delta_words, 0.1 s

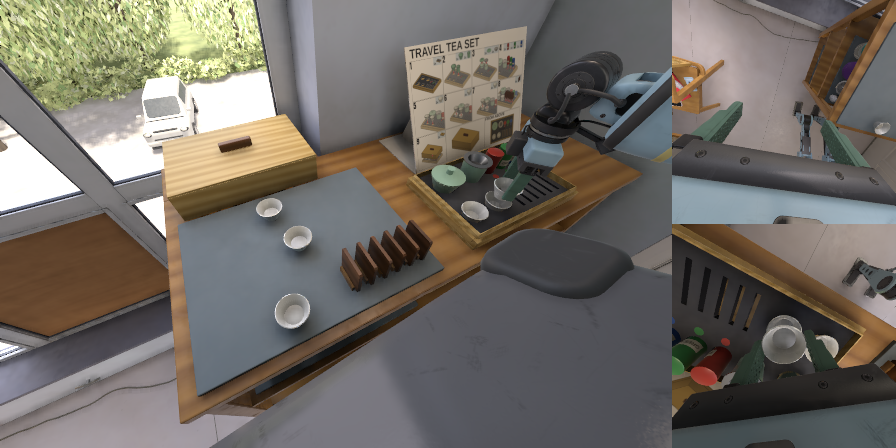R 379 358 400, 1 100 -1, -40 0 -92, 56. L -487 148 8, 0 100 0, 87 0 50, 110. Base. Head -30 51. Camera 441, 0 78 63, 100 0 0

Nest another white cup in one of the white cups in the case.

R down 3 away 1 close 10 L right 0 B500500500
